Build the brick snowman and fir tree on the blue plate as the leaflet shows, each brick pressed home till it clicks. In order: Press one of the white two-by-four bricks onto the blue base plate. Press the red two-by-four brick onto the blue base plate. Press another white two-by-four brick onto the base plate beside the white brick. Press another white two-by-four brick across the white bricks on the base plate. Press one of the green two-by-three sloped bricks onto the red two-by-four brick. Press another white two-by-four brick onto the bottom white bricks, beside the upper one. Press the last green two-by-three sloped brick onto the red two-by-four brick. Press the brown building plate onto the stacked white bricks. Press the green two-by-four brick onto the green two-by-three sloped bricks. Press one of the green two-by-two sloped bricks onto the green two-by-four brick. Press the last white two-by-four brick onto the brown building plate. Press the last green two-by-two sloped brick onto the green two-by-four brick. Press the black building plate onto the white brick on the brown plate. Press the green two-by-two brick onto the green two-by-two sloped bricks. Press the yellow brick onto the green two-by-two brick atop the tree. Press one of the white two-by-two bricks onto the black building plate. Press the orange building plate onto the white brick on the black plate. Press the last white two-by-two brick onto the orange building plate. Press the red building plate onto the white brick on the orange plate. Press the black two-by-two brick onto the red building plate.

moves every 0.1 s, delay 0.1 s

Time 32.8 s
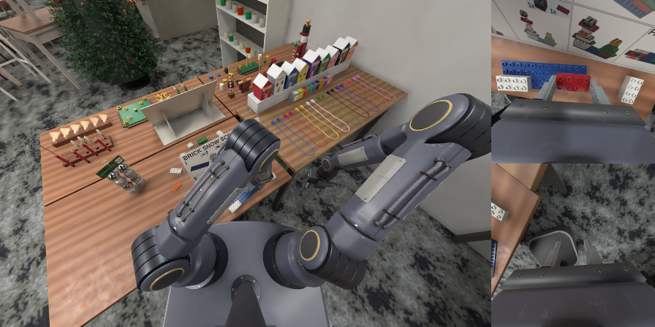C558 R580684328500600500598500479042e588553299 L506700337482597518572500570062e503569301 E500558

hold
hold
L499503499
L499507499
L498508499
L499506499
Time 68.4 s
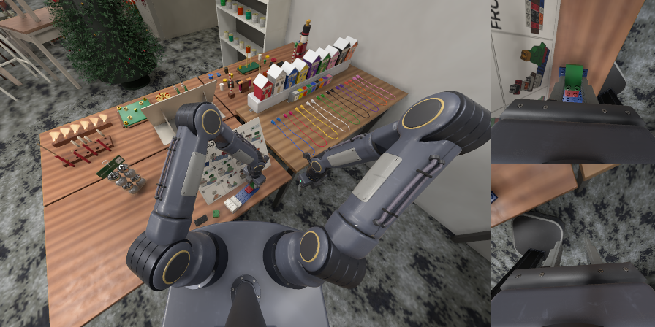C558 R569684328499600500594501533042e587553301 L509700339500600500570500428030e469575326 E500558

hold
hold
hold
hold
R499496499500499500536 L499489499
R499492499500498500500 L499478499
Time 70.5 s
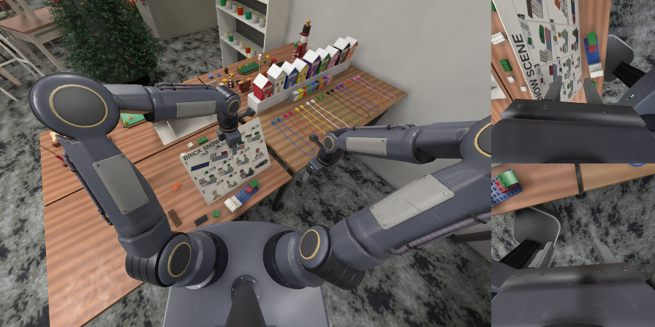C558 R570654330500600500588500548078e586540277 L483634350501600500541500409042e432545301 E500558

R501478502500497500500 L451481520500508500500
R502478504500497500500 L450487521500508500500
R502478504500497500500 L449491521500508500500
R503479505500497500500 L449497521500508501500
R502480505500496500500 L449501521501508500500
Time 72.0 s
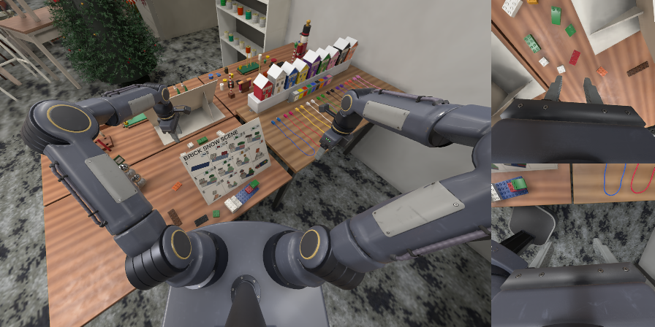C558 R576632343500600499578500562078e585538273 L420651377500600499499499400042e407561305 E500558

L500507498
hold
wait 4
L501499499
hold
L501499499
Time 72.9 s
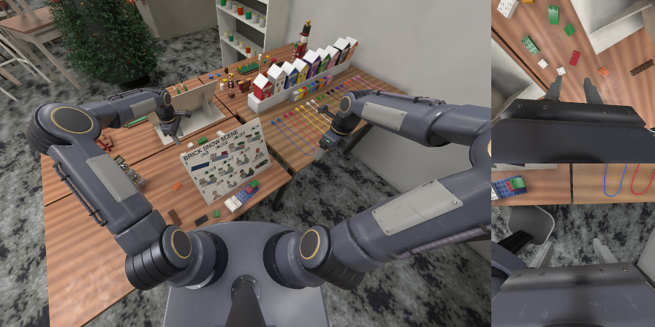C558 R576633343500600500578500563078e585538274 L420654377500600500497500400042e406564307 E500558

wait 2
B500499502
B500496508
B501492516
R501500499 B501487526
B502483534
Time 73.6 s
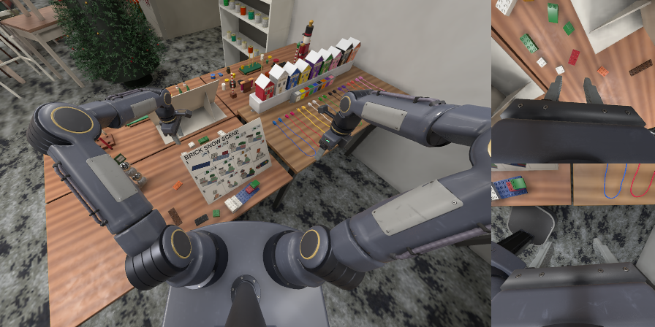C558 R576632343500600500578500563078e586538274 L420654377500600500497500400042e406564307 E500558

B502478543
B503475551
B503472557
B504469563
B504466569
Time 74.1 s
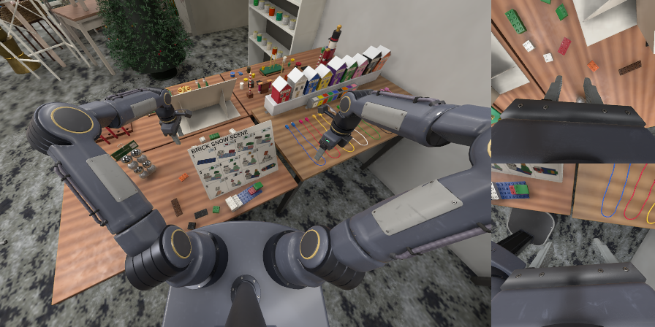C558 R576633343500600500578500563078e586538274 L420654377500600500497500400042e406564307 E500558

B505462577
B505461580
B506459584
B506458585
B506457587
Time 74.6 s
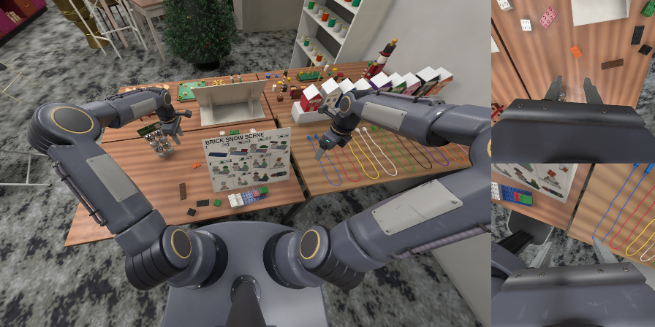C558 R576633343500600500578500563078e585538274 L420654377500600500497500400042e405564307 E500558

B506457586
B506458586
B506458586
B506459583
B506460581
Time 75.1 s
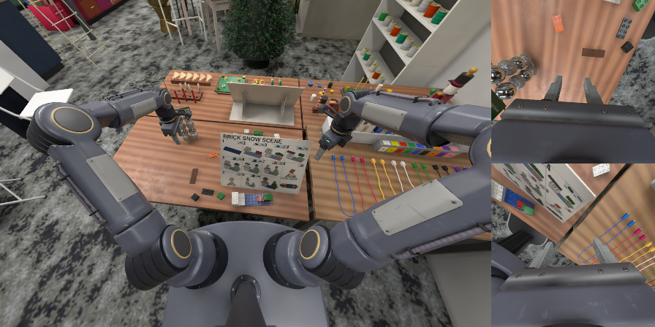C558 R576633343500600500578500563078e585538274 L420654377500600500497500400042e405564307 E500558

B505463576
B504465572
B504469564
B504471560
B503475550
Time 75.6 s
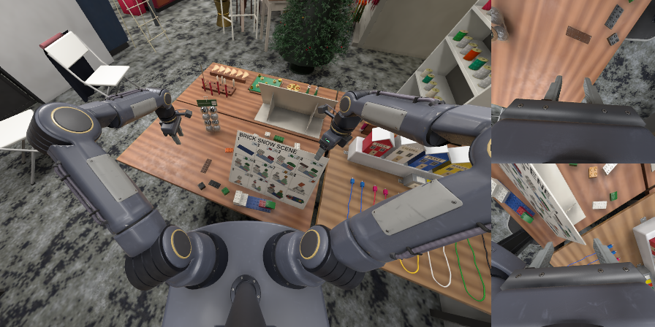C558 R576633343500600500578500563078e586538274 L420654377500600500497500400042e406564307 E500558

B502478544
B501482535
B501487526
B501492517
B501496508
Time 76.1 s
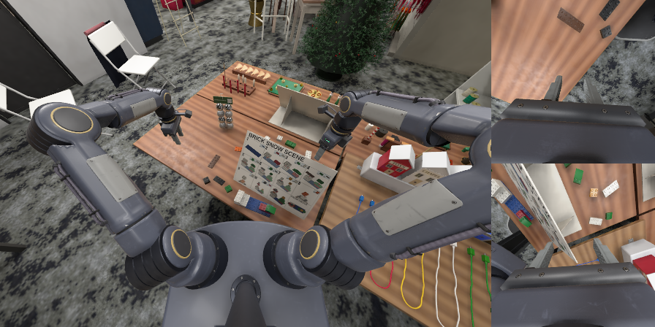C558 R576633343500600500578500563078e585538274 L420654377500600500497500400042e405564307 E500558

hold
hold
hold
hold
R502493504500497500500
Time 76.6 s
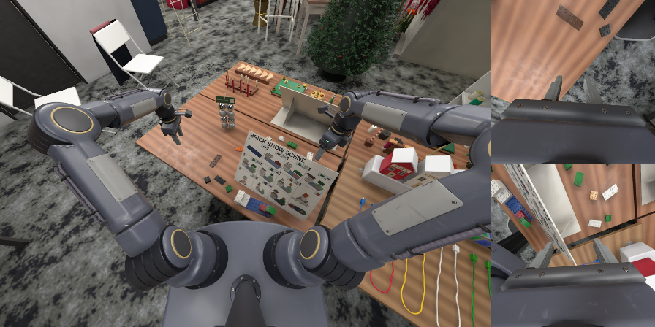C558 R576633343500600500578500563078e586538274 L420654377500600500497500400042e406564307 E500558

R506488512500495500500
R510492523500493500500
R515502533500492500500
R518514540500492500500
R520524543500492500500
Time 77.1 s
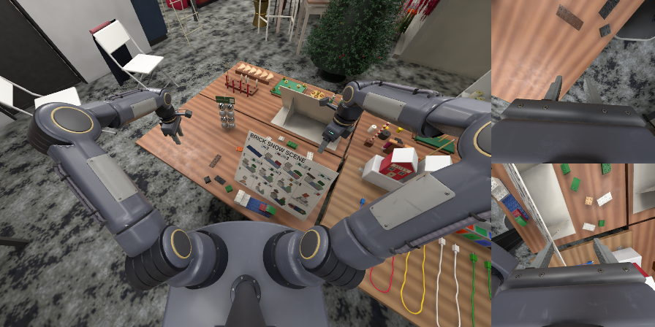C558 R580630352500600499572500570078e587541280 L420654377500600500497500400042e406564307 E500558

R519532541501492500500
R518539538501491500500
R515543533501492500500
R513546530501492500500
R512549528501492500500
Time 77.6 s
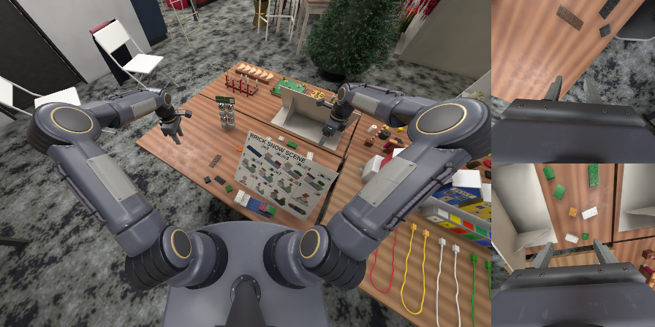C558 R589647372500600499561501579078e592557301 L420654377500600500497500400042e406564306 E500558

R511551524501492499500
R510553520501492499500
R508555517501491500500
R506556513501491500500
R504554510501492500500
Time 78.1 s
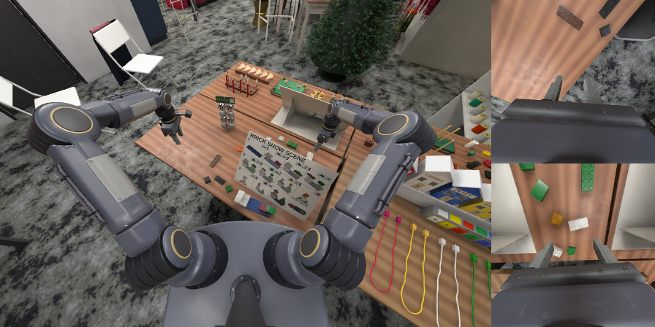C558 R595674385500600499549501587078e594577316 L420654377500600500497500400042e406564306 E500558

R503550506500492500500
R502541503500492500500
R500527501501494499500
R500516499501496499500
R500507499
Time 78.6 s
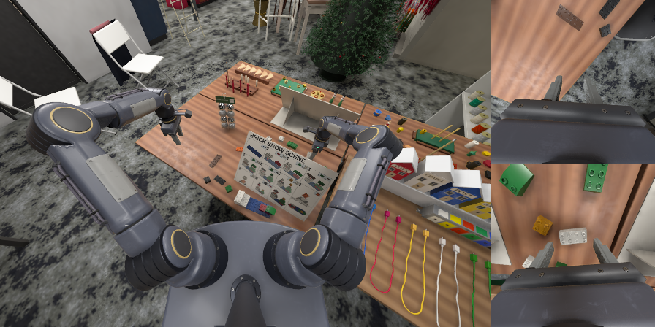C558 R596697388500600499536501593078e594595322 L420654377500600500497500400042e405564306 E500558

hold
hold
hold
R499507499e502510501
R499515499
R499518498
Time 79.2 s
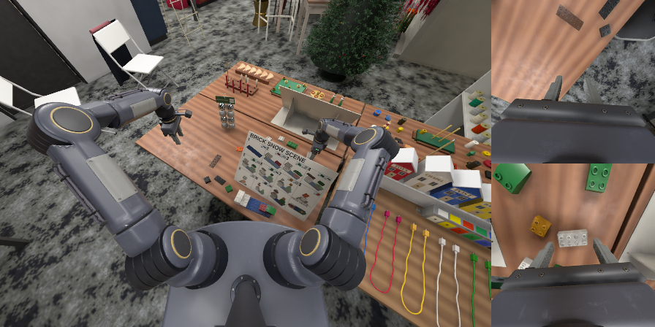C558 R596700388501600500534500594078e595597323 L420654377500600500497500400042e406564306 E500558

R500514499501500500460
R500509499500500500460
R500504500500500500460
hold
hold
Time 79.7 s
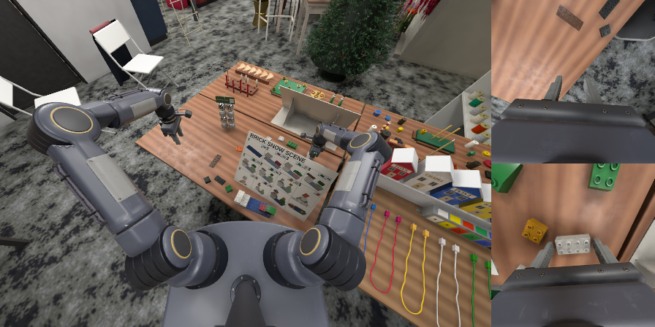C558 R596707388500600500535500594078e594603324 L420654377500600500497500400042e405564306 E500558

R500499499500500500460
R500499499500500500490
R500499499500500500490
R499499499500500500490
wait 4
R500493499
R499486498
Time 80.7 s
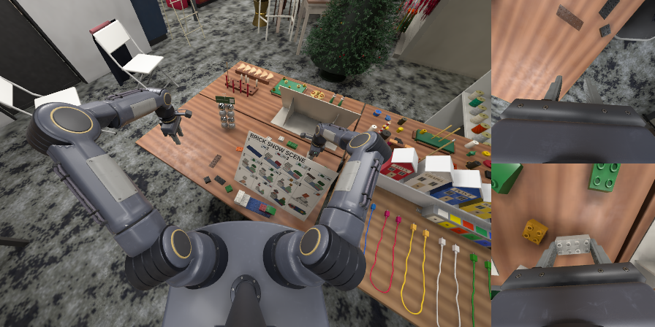C558 R596707388500600500534500594062e594603324 L420654377500600500497500400042e405564306 E500558

R492476497501501501500
R483468494
R476460488501502501500
R473455482500503502500
R471453480500503502500
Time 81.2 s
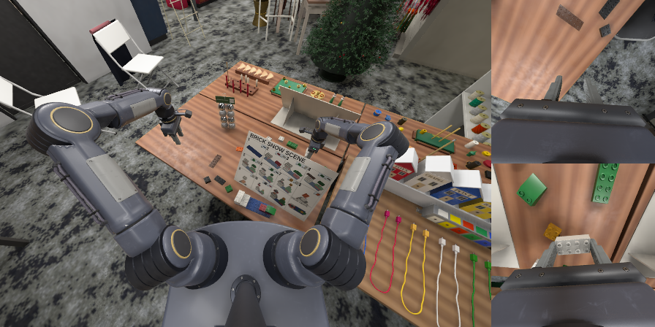C558 R589692385499600501537499593062e594590321 L420654377500600500497500400042e406564306 E500558

R470451480500503502500
R470451483500503502500
R471450485500503502500
R472450488500502502500
R473448491500502501500
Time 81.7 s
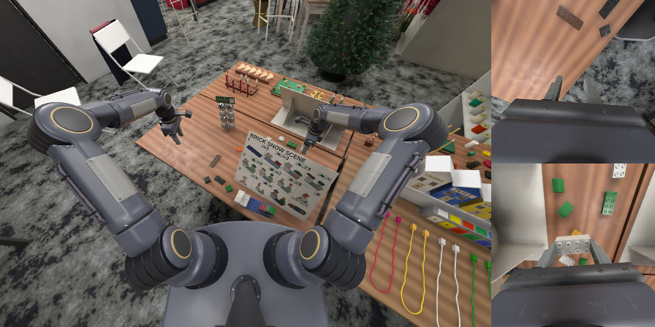C558 R574667376496600502542500591062e591567312 L420654377500600500497500400042e406564306 E500558

R472448491500503501500
R472452490500503500500
R472455487500503500500
R472460484499502499500
R473468481499502499500
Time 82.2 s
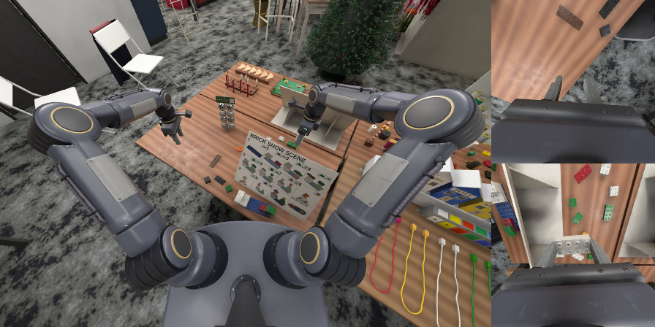C558 R560643371496600503546499589062e585553302 L420654377500600500497500400042e406564306 E500558

R473473479e493487487
R473479477500502500500
R472484475
R471493474499500500500
R471499473499499499500
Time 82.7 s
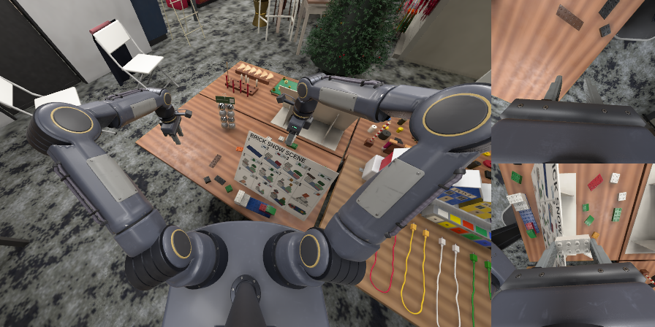C558 R545631360497600502548499588062e580545294 L420654377500600500497500400042e406564306 E500558

R473507472
R474512472500499500500
R476518474500498500500
R476521475499498500500
R476526475499498500500
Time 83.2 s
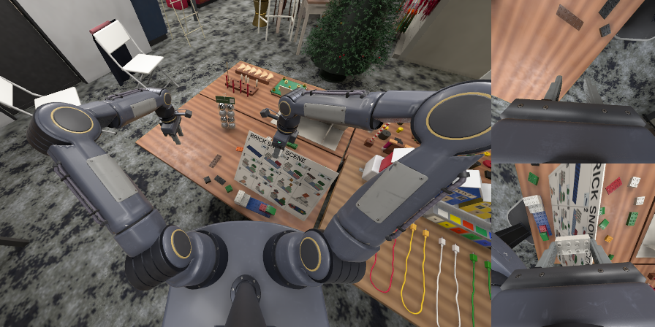C558 R531637347498600501546500589062e577542291 L420654377500600500497500400042e406564307 E500558

R477529475500498500500
R477532475500498500500
R477535476500498500500
R477539477500498500500
R476543476
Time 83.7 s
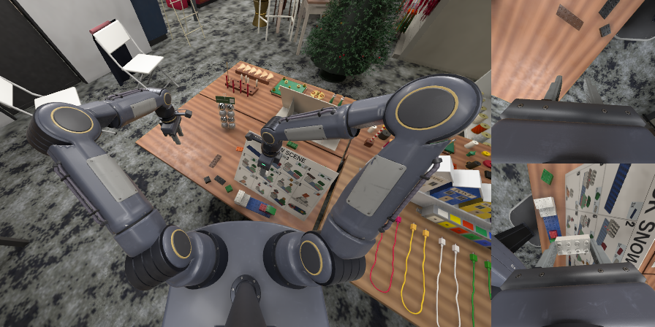C558 R519654335499600501543500590062e570544298 L420654377500600500497500400042e406564307 E500558

R476544478500499499500
R476547478
R476548480500499500500e457524529
R476548480500499500500
R478542483500499500500
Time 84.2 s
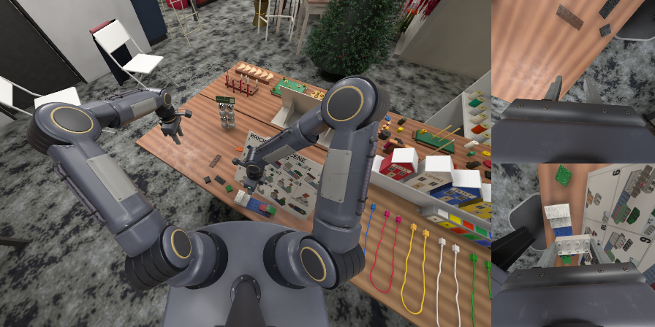C558 R507678324500600500542500591062e551552313 L420654377500600500497500400042e406564306 E500558

R480535487500499500500
R486525491500499500500
R491516495
R497507497
hold
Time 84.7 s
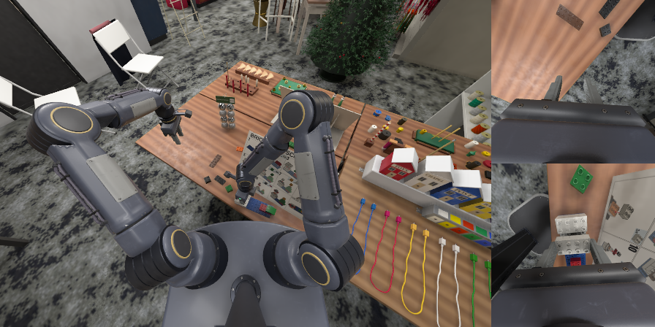C558 R499692319501600500540500592062e532562319 L420654377500600500497500400042e406564306 E500558

R501500499
hold
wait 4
R502499499
hold
hold
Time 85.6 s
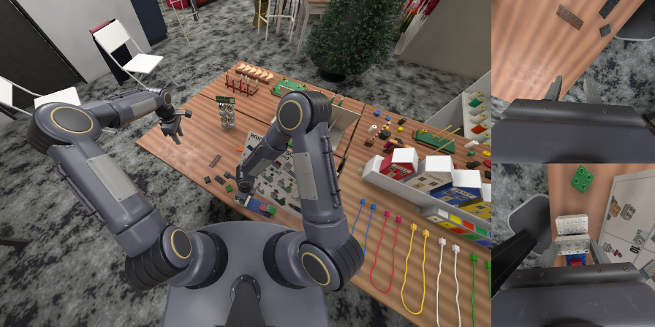C558 R499692319500600500540500591062e531562319 L420654377500600500497500400042e406564306 E500558

hold
R502505499
R503510499
R502513499
R501513500
R499510500
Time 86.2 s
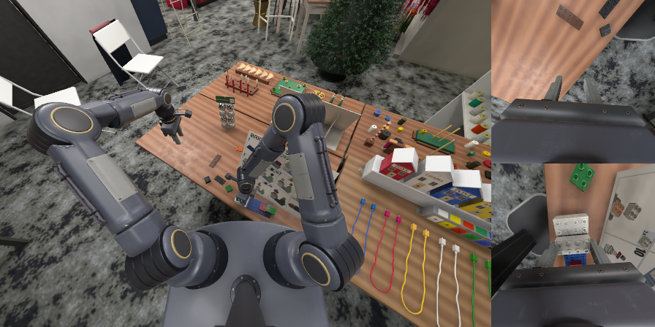C558 R500697319501600500540500591062e529565320 L420654377500600500497500400042e406564306 E500558

R499506500
R500505499
R501506499
R501506499
R501508499
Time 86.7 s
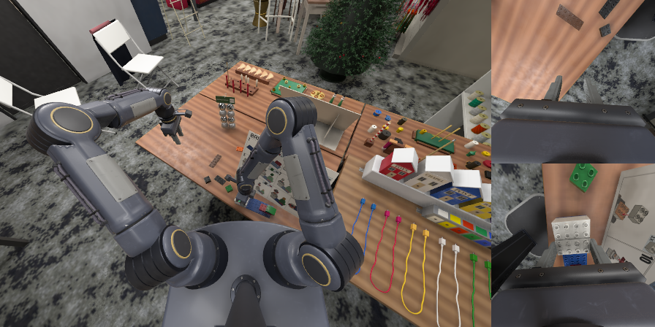C558 R499700319501600500540500592062e526567320 L420654377500600500497500400042e406564307 E500558

R501511499
R501512499
hold
hold
R501506499
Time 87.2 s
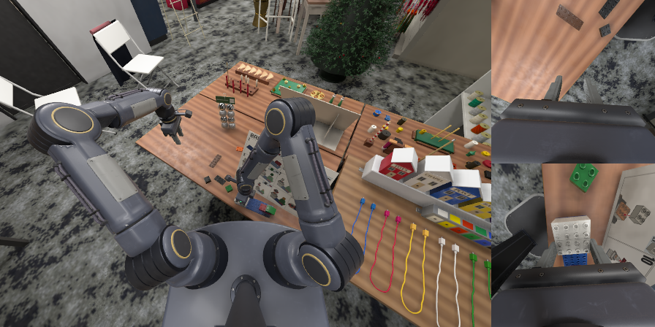C558 R499700319500600500540500592062e525568321 L420654378500600500497500400042e406564307 E500558

R502501499500500501512
R501500499
hold
hold
hold
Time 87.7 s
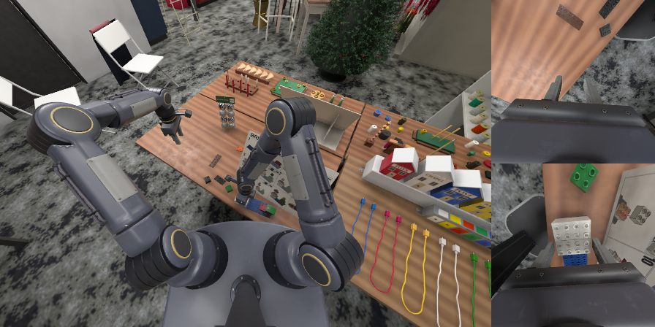C558 R499700319500600500540500592074e525568320 L420653377500600500497500400042e406564306 E500558

hold
R501489499
R501478499500501500472
R501467500500502500500
R501461500500504500500
R501452501500505500500
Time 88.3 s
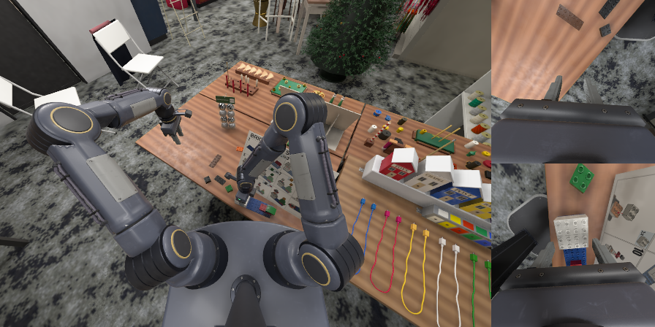C558 R499693319500600500541500591074e531563319 L420654377500600500497500400042e406564306 E500558

R501447502500506500500
R501442504500506500500e539473479
R501443506500506500500e536477478
R501443509500506500500
R501443511500506500500
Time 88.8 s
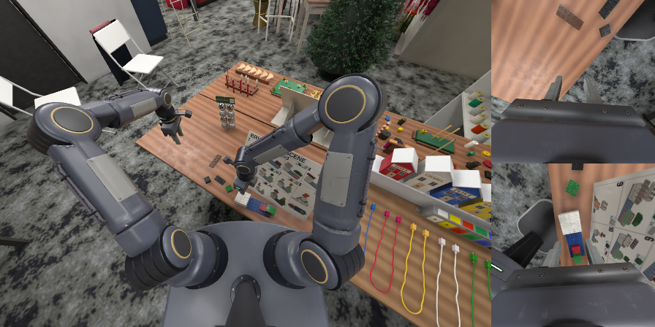C558 R499666321500600500550500587046e549548308 L420654377500600500497500400042e406564307 E500558

R502444513499506500500
R503445515499506500500
R504446519500506500500
R505447522500507500500
R506448526500507500500
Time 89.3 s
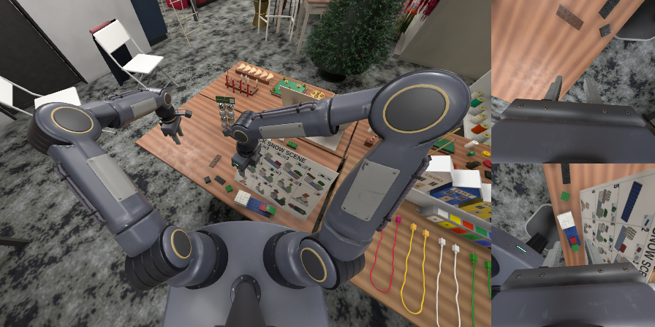C558 R500637328500600500559500581046e560540296 L420654377500600500497500400042e406564307 E500558

R509451529500506500500
R513456533500506499500
R517460537500506499500
R522469540500506500500
R528477543500507500500
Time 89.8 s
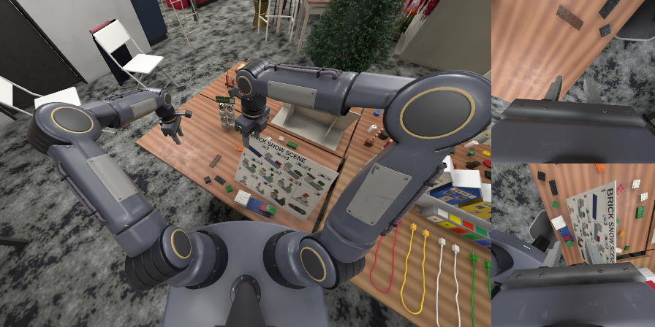C558 R505613344500600500568500574046e563539293 L420654377500600500497500400042e406564307 E500558

R535490542501507500500
R539501540501506500500
R542514534501506500500
R543524529500506500500
R542533523500506499500
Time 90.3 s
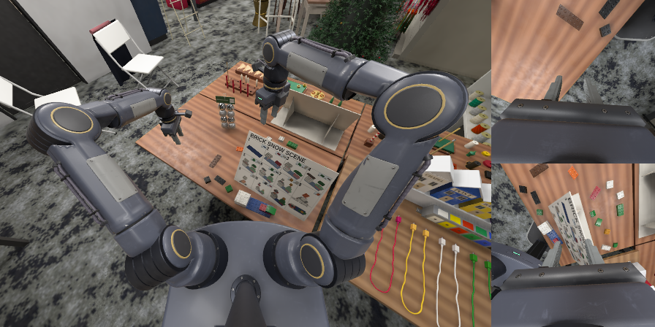C558 R522609365500600500576500566046e565543300 L420654377500600500497500400042e406564306 E500558

R540538517501506499500
R536542512501506500500e516513510
R534545509501506500500
R531548507500506500500
R528550504500507500500
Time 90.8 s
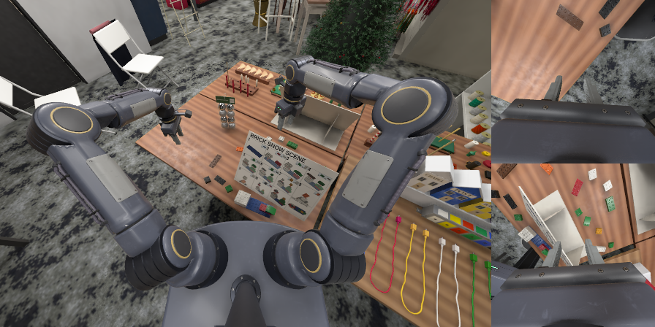C558 R542629375500600500582500557046e573550305 L420654377500600500497500400042e406564306 E500558

R526552503500507500500
R523553501501506500500
R520554500501506500500
R517555499500506500500
R515556499500506500500
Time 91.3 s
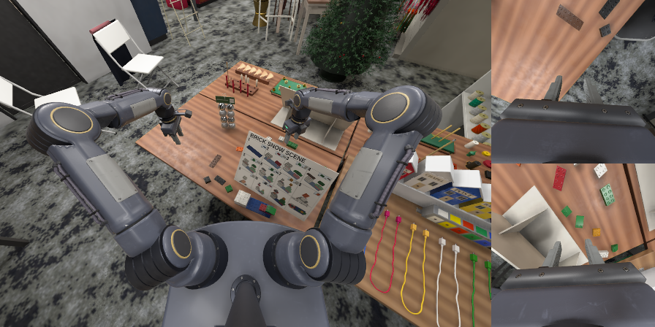C558 R554656376500600500588500547046e577558312 L420654377500600500497500400042e406564306 E500558

R512555499501506500500
R509556499501506500500
R507555499500506500500e502534520
R505549499500506500500e501533518
R503540499501506500500e499527514
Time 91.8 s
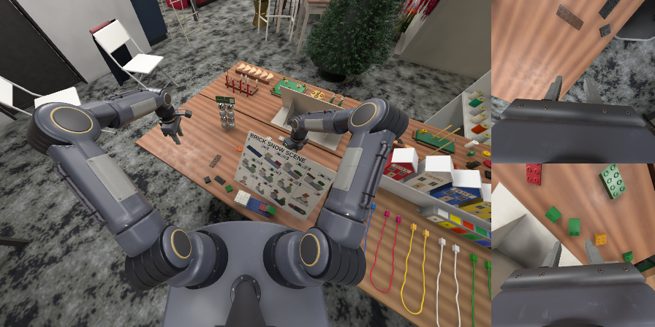C558 R560686376500600500593500538046e578573322 L420654377500600500497500400042e406564306 E500558

R501528499501505500500
R501516499500504500500
R501507500
hold
hold
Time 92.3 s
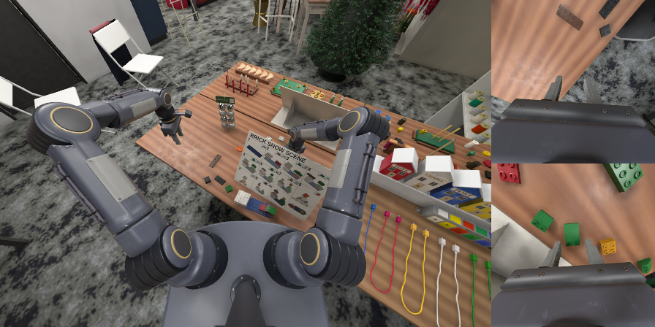C558 R561699376500600500595500530046e578582327 L420654377500600500497500400042e406564306 E500558

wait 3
R499499499
hold
R499499499
hold
hold
R500507499
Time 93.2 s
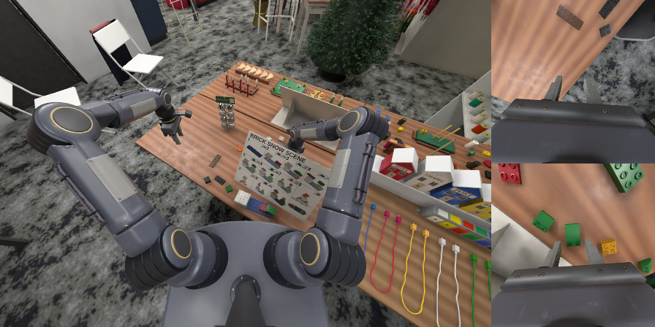C558 R561699376500600500595500530046e577582327 L420654377500600500497500400042e406564306 E500558

R500515499
R500519499
R500515500501499500460
R500509500501499500460
R501504499500500500460
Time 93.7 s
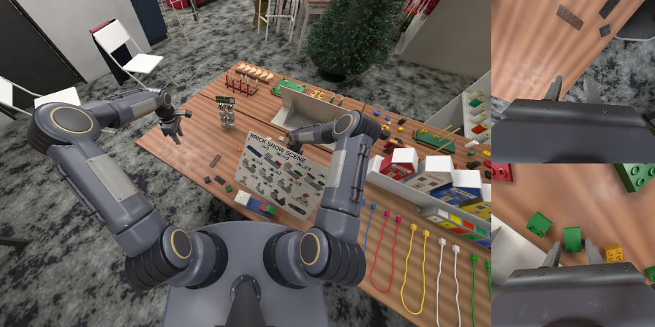C558 R560706376500600500595500531046e577586329 L420654377500600500497500400042e406564306 E500558

hold
R500500499500500500460
R499499499500500500469
hold
R500499499
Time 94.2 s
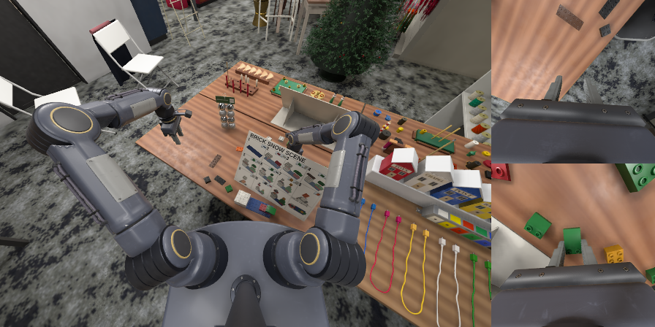C558 R560707376500600500595500531030e577587329 L420654377500600500497500400042e406564306 E500558

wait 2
R500494499
R500486499
R500474499501498500500
R500463499500496500500
R500452498500494500500
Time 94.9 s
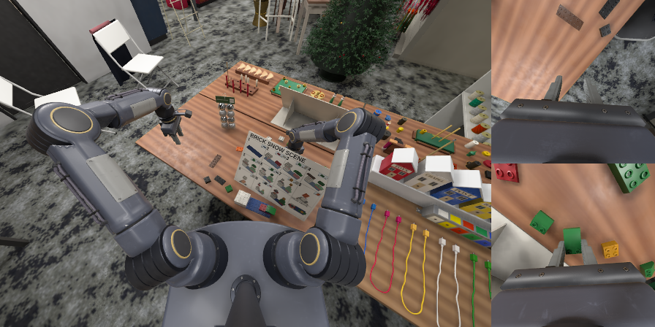C558 R560700376500600500595500532030e577583327 L420654377500600500497500400042e406564306 E500558

R499446498500494500500
R499444497500494500500
R498442496500494500500
R498444494499494500500
R497442494500494500500
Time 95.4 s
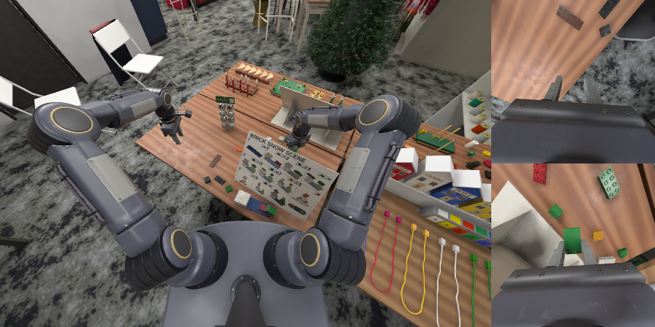C558 R560672375500600501591500542030e579566318 L420654377500600500497500400042e406564306 E500558

R496442492499494500500e504475476
R495443491500494500500
R495444490500494500500
R494445488500494500500
R492444485499494500500
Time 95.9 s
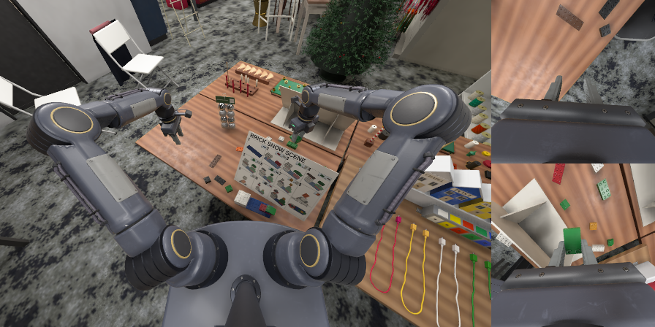C558 R557643371500600501586500552030e580552304 L420654377500600500497500400042e406564306 E500558

R491446482499494500500
R488449479500493500500
R486450475500493500500
R483455470500494500500
R480460466499494500500
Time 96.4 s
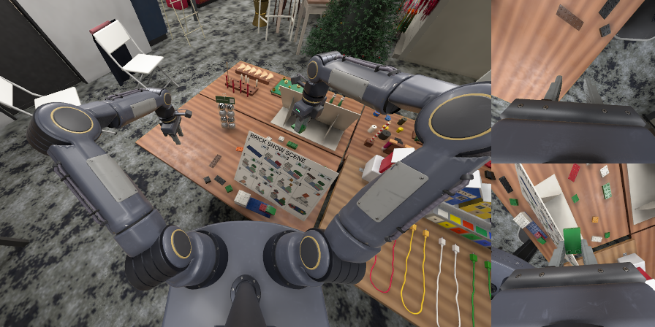C558 R551616361500600500579500561030e578542290 L420654377500600500497500400042e406564306 E500558

R476470460499494500500
R474481455500494500500
R474497453500494500500
R473509452500494501500
R475523456499494501500
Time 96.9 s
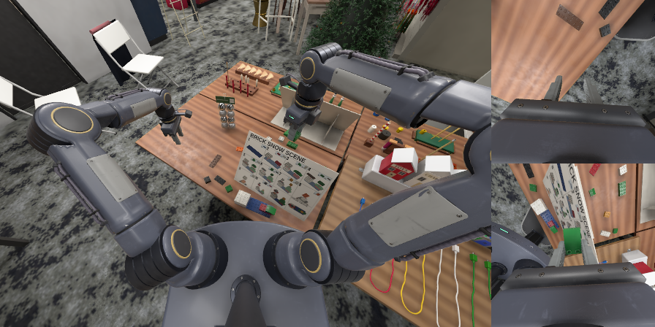C558 R539607340501600501572499569030e578535274 L420654377500600500497500400042e406564307 E500558

R476532460500494500500
R480539465500494500500
R483543469500494500500
R485548472499494501500
R487550477500494501500
